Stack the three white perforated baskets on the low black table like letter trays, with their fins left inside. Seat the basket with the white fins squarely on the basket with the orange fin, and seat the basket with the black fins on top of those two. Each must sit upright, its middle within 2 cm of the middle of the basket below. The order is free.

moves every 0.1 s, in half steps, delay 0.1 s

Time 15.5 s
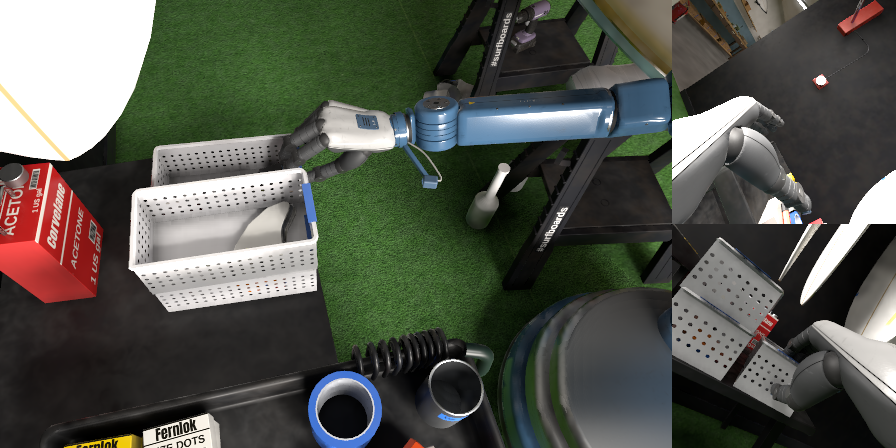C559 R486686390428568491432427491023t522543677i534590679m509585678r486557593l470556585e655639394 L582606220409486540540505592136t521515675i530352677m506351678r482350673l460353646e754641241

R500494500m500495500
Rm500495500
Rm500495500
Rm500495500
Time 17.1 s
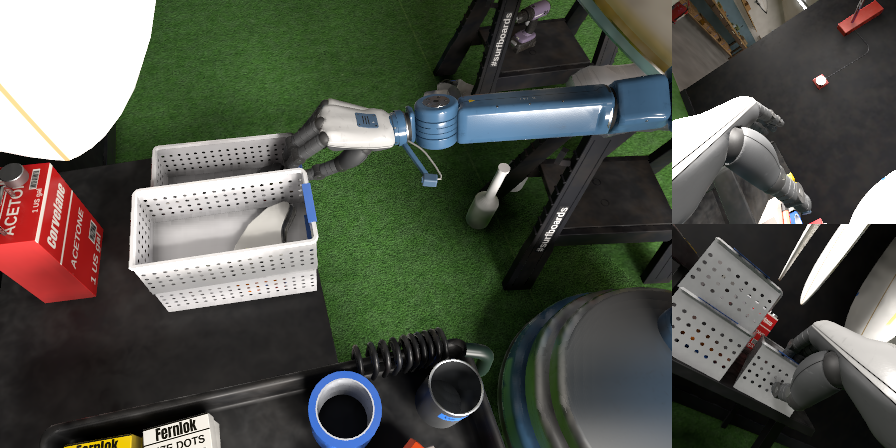C559 R486685391428569490432427491014t521545676i533585677m509575677r486558582l470558574e655637397 L581606220409486540540505592136t521515675i530352677m506351678r482350673l460353646e754641241

R514424512500498500500
R524402511t501511498r500502498l500501499
R530392510
R531390508
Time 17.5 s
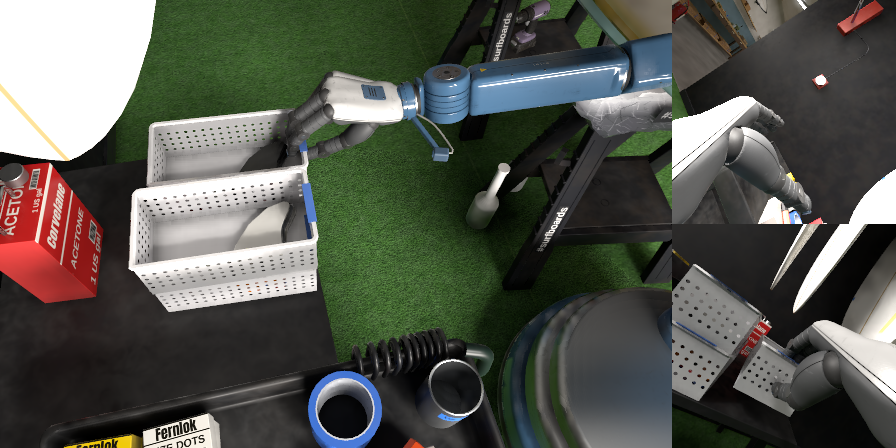C559 R490666394429569490431428491013t521546677i533585677m509575677r486560580l469559573e660625416 L582606220409486540540505592136t521515675i530352677m506351678r482350673l460353646e754641241

R531392506
R531392504
R531392504t501511497i499495500m500495499r500501500
R531396490
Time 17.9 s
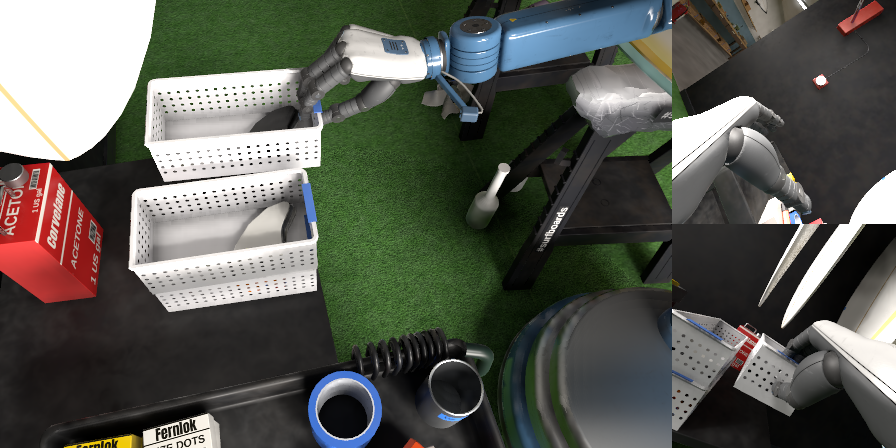C559 R496644396429570490431428490013t521546677i533585677m509575677r486560579l469559572e666607432 L582606220409486540540505592136t521515675i530352677m506351678r482350673l460353646e754641241

R530406464500498502500e508432549
R524428436e496456533
R515460411e481494508
R509484396500498502500t501512497i500495499m499495498
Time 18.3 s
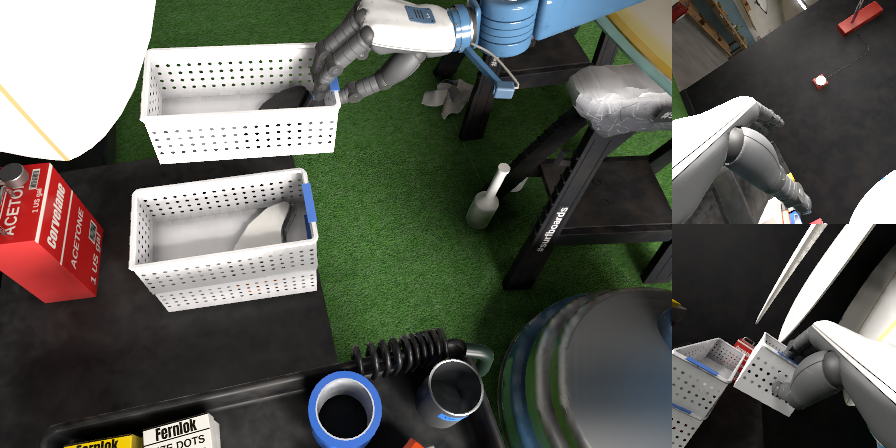C559 R501630381429570490431428490011t521547676i533584678m509574678r486561580l469559572e665596441 L582606220409486540539505592136t521515675i530352677m506351678r482350673l460353646e754641241

R507496392
R505502397498498502500
R506506403e466544474
R506506419e471536477
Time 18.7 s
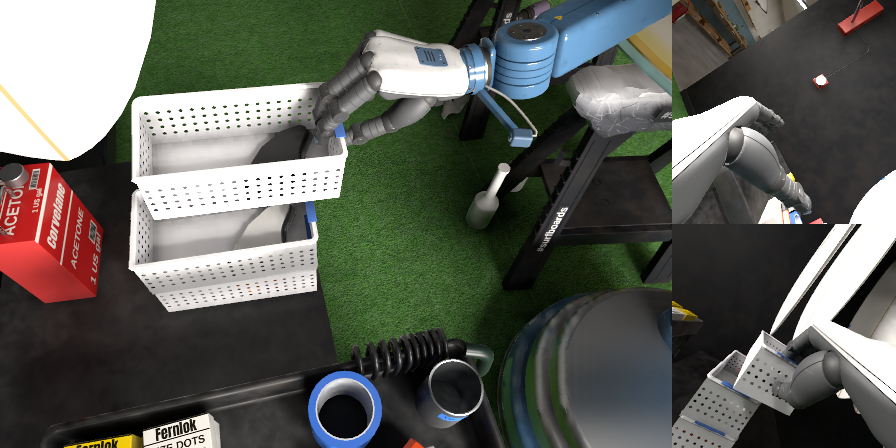C559 R502631362429570490431428490010t521547676i534582678m509574678r486561580l469559572e657605436 L581606220409486540540505592136t521515675i530352677m506351678r482350673l460353646e754641241

R507504443e482526482
R506502469e492516487
Re499506494
hold
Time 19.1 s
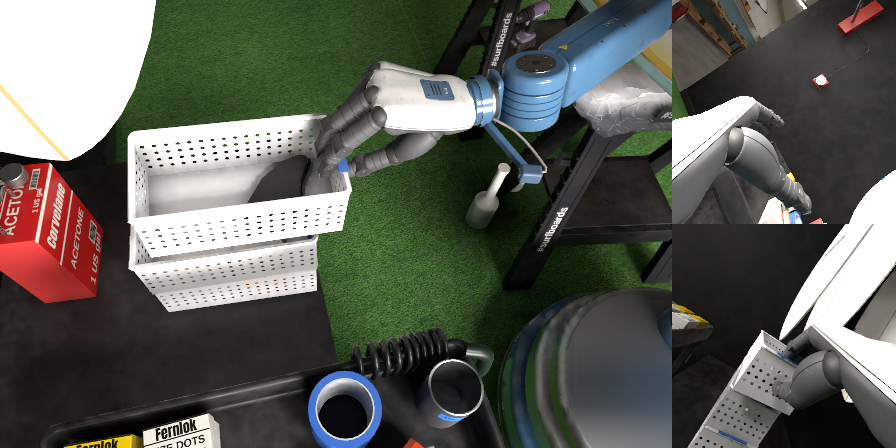C559 R503632353429569489431428490010t521547676i534582678m509574678r486561580l469559572e654609434 L582606220409486540540505592136t521515675i530352677m506351678r482350673l460353646e754641241

hold
hold
R492500499498500498500
R479504497498502496500
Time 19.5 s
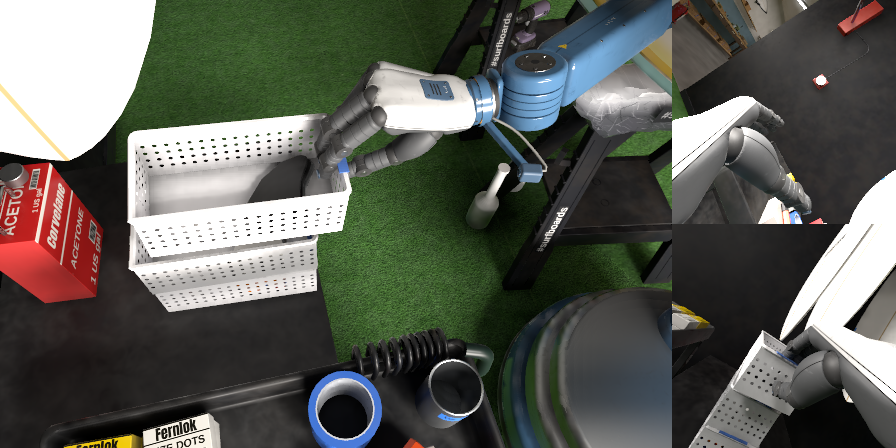C559 R502632353430570489431429490010t521547676i534582678m509574678r486561580l469559572e653608434 L582606220409486540540505592136t521515675i530352677m506351678r482350673l460353646e754641241

R467508496499504494500
R463510493499504492500t502512497m500494497
R467510494497502494500
R477510497
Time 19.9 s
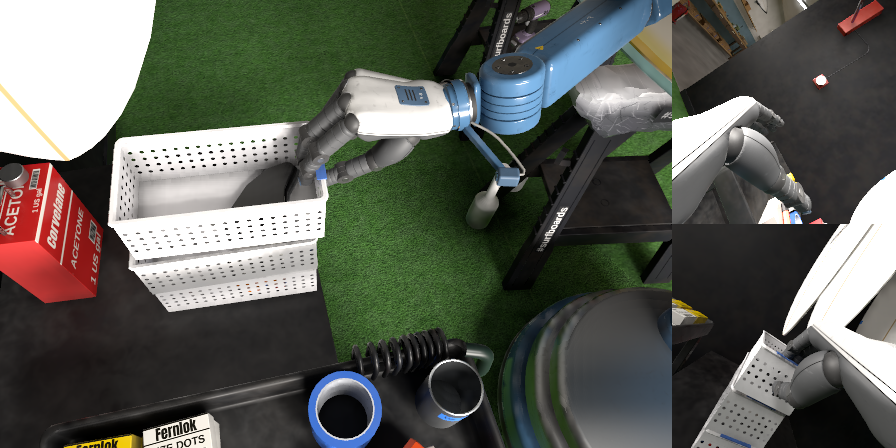C559 R494636352434574489426433492009t521547677i534582678m509573678r486561580l469559572e642608435 L581606220409486540540505592136t521515675i530352677m506351678r482350673l460353646e754641241

R492508497500500500500
R500504498
R502500500500500500500
hold
